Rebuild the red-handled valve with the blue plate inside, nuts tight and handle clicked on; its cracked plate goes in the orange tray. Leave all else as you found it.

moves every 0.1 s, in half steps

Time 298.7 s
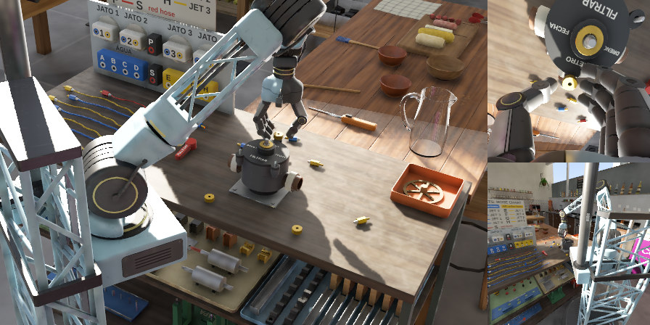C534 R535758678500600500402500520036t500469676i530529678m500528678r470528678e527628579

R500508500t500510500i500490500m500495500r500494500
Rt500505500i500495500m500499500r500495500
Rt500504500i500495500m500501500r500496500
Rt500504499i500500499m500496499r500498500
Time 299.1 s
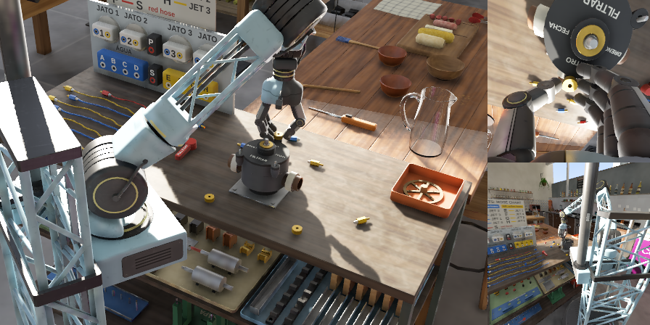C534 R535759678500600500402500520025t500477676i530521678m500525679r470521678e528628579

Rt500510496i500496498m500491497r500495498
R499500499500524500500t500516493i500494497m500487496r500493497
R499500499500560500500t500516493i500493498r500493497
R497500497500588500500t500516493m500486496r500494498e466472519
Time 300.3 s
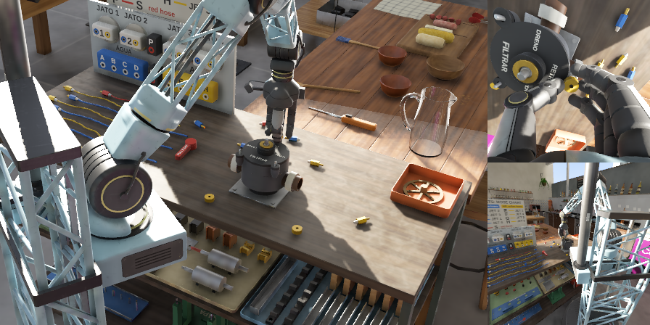C534 R534759677500600500526500597021t500481674i530511675m500526678r470511675e508616591

R497498503499604499500t500512496i500501501m500484496r500501501
R497498503499604499500e464490527
R500500503500604500500t500512496
R500500503500604500500t500509497m500487497r500501501
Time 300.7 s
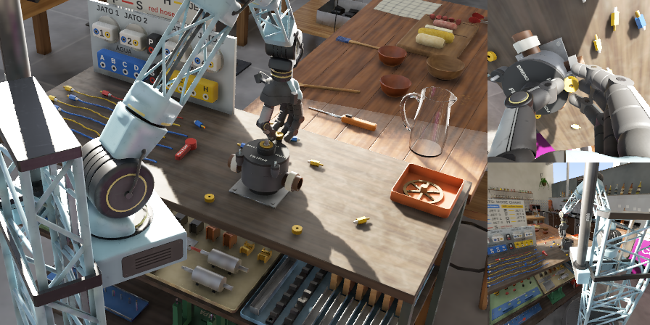C534 R533759677500600500584500554021t500481675i530512676m500525679r470511676e500613597

R500500503500602500500t500508498i500502501m500488497r500502501
R500500503500602500500t500505498i500503501m500489497r500503501
R501500501500604500500t500504499i500504501m500490498r500503501
R501500501500604500500t500502499i500504501m500492498r500504501
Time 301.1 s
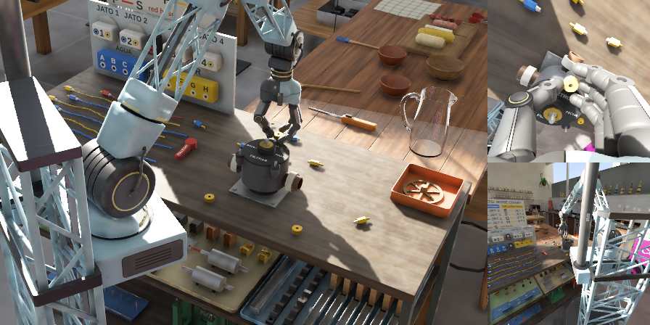C534 R533759678500600500599500485022t500480676i530515677m500525679r470514677e493612602

R501500501499604499500
R501500501499604499500m500492498
R501500501500596500500t500505498m500490497e474500522
R501500501500584500500t500507497i500499499r500499499
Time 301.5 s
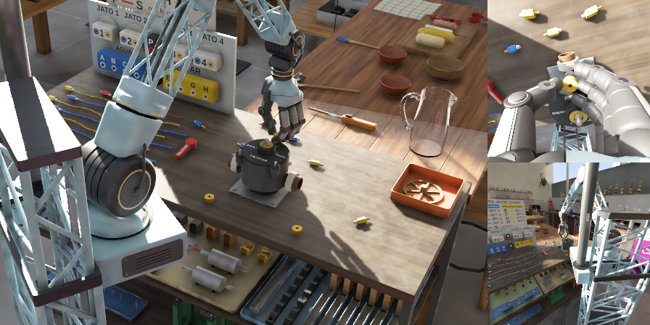C534 R534759678500600500564500423023t500479676i530517677m500525679r470517677e486612608

R501500501500558500500t500503499i500499500m500496499r500499500
R499500501499530499500t500500501i500501500m500501500r500500501
R500500500t500499500m500501500r500501500
R501500499500502500500t500498500i500502500r500502500
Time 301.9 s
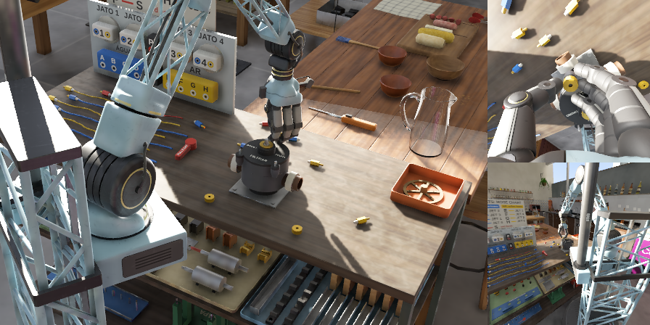C534 R534759679500600500541500409025t500478676i530517677m500526679r470516678e483612610

Ri500502500m500501500r500502500
Rt500497500i500503500m500502500r500503500
Rt500494500i500507500m500505499r500507500
Rt500491500i500510500m500507499r500511500
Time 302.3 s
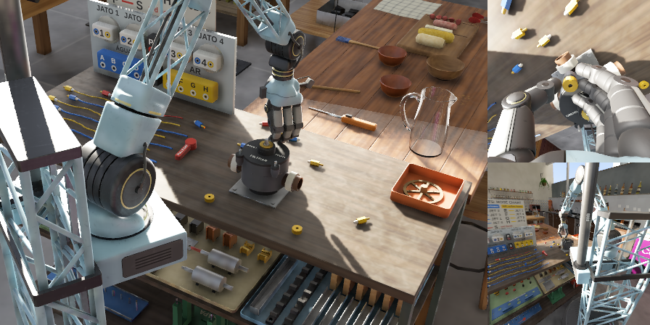C534 R534759679500600500541500409030t500475676i530521677m500528679r470520677e484612610

Ri500509501m500504499r500510501
R499498499500494500500m500501500r500508501
R497488497500470500500t500498500m500498500r500507501
R497478497500440500500
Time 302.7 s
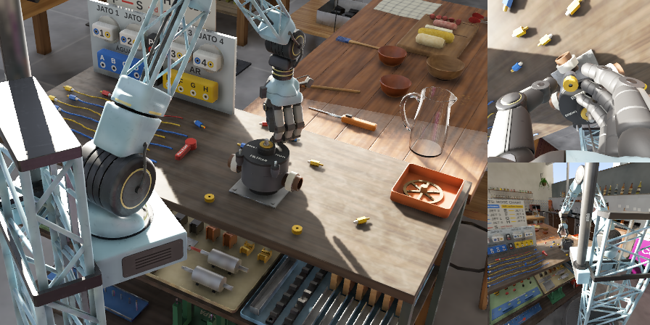C534 R534758679500600500548500412040t500468676i530529678m500532678r470528678e484611609

R497476497500416500500i500501500
R499482499500404500500r500500501
R499488499501398501500r500499500e533498465
R500494497501398501500e537500466
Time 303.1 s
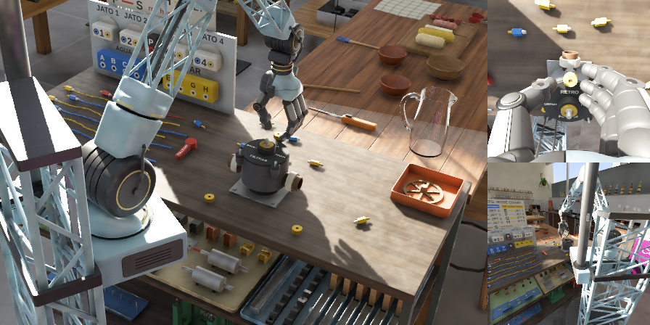C534 R533754678500600500591500458039t500468676i530530678m500530678r470531678e488610603

R501498496500398500500
R500502497499398501500
R499500499499400501500
R501500496500400503500
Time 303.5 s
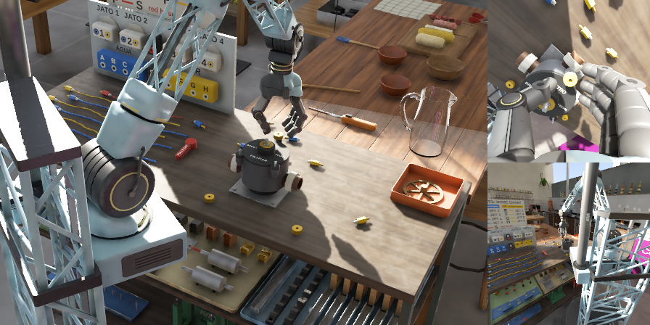C534 R533754678500600500596500528039t500468676i530530678m500530678r470530678e495611598

R501500496501398501500
R501502499500398500500e541512471
R501500499500400500500
R501500499499400501500
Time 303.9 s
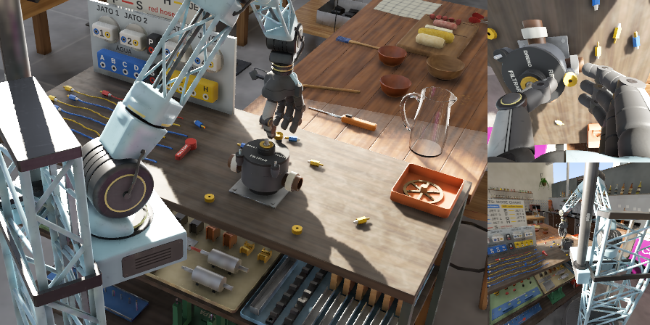C534 R534754677500600500554500584039t500468676i530530678m500530678r470530678e502613592

R503500497499398501500
R503500500500398500500
R503500500501400501500
R501500499500400503500
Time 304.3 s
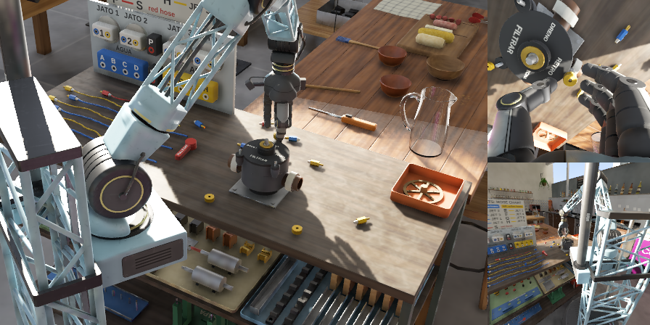C534 R534754677500600500485500599039t500468676i530530678m500530678r470530678e510616587

R503500500499398501500e546526472
R503500503500398500500
R501500501500400500500
R501500501500402500500
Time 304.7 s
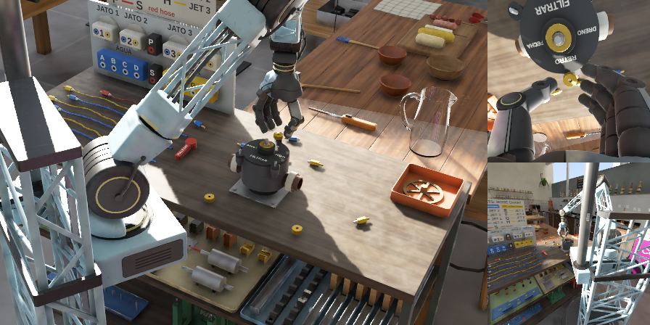C534 R534754677500600500424500565039t500468676i530530678m500530678r470530678e519621582

R501500501500412500500e541530476
R500504500500430500500
R500516500500460500500
R499524501t500503500i500497500m500497500r500498500
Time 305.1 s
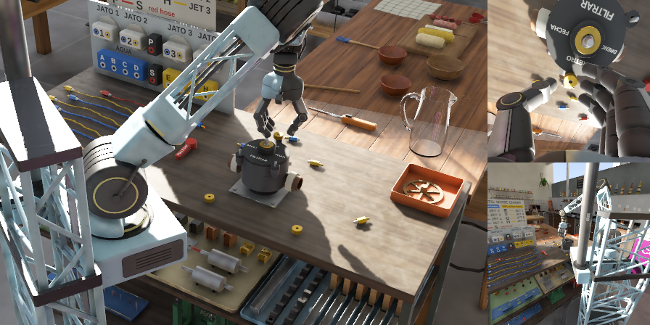C534 R535755677500600500402500521039t500468676i530530678m500530678r470530678e525626579

R499524501t500506500i500494500m500494500r500494500
R500516500t500510500i500491500m500491500r500491500
R499508499t500505500i500495500m500495500r500490500
Rt500505500i500495500m500500499r500495500
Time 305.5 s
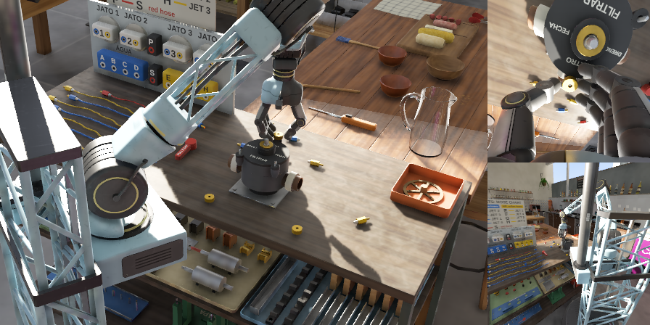C534 R534759678500600500402500520026t500475676i530523678m500525679r470523678e526627580

Rt500501500i500499500m500498500r500500499
Rt500506498i500497499m500496499r500499499
R500500500500502500500t500509497i500497499m500493499r500498499
R500500500500528500500t500508497
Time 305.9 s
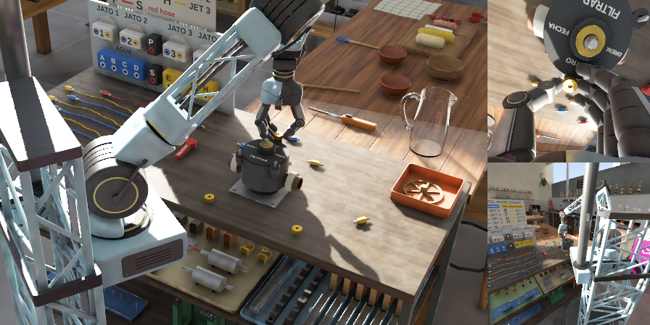C534 R535759678500600500402500522024t500478675i530520677m500525678r470520677e526627580

R500500497500564500500t500508497i500497499m500493498r500497499
R497500497500590500500t500508497i500497499m500492498r500497499
R497500497500600500500t500509497i500497499m500490497r500497499
R497500497500602500500t500512496i500496499m500489497r500496499e460474525
